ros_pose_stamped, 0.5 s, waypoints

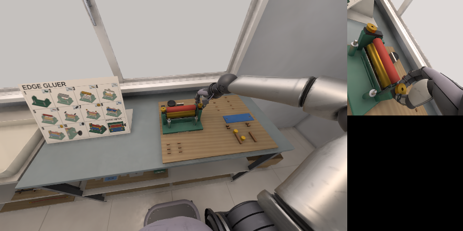R 535 -215 920, -1 0 -100, 95 31 -1, 18, tips 10 23 104, 20 54 105, 5 54 105, -8 35 47. Base. Head -8 49. Camera 127 -16 1330, 65 -9 -75, -15 -99 0
pose: {position: {x: 0.5350, y: -0.2146, z: 0.9203}, orientation: {x: -0.588, y: -0.809, z: 0.004, w: 0.004}}
gripper: {position: 0.0184}
thumb: {thumb_x: 0.0096, thumb_y: 0.0228, thumb_z: 0.1039}
index: {index_x: 0.0201, index_y: 0.0537, index_z: 0.1048}
middle: {middle_x: 0.0048, middle_y: 0.0539, middle_z: 0.1049}
ring: {ring_x: -0.0082, ring_y: 0.0354, ring_z: 0.0473}
base: {forward: 0.0000, left: 0.0000, turn_left: 0.000}
head: {pan: -0.148, tilt: 0.849}

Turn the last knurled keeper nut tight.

pose: {position: {x: 0.5349, y: -0.2157, z: 0.9209}, orientation: {x: -0.945, y: -0.327, z: 0.000, w: 0.002}}
gripper: {position: 0.0035}
thumb: {thumb_x: 0.0156, thumb_y: 0.0408, thumb_z: 0.0989}
index: {index_x: 0.0190, index_y: 0.0470, index_z: 0.1028}
middle: {middle_x: 0.0047, middle_y: 0.0459, middle_z: 0.1019}
ring: {ring_x: -0.0082, ring_y: 0.0364, ring_z: 0.0463}
base: {forward: -0.0001, left: 0.0002, turn_left: 0.000}
